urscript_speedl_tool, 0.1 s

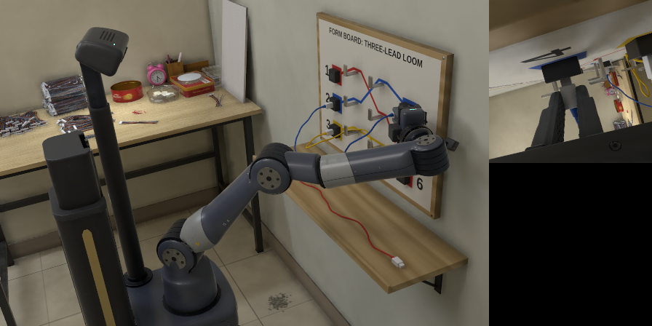R 324 534 1233, -4 1 100, 0 100 -1, 15. Base. Camera 844, -4 45 89, 100 9 0

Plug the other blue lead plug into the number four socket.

speedl(in_tool([0.022, 0.001, 0.006, 0.00, 0.00, 0.00]), a=5)
rq_move(255)
set_base([0.000, 0.000, 0.00])
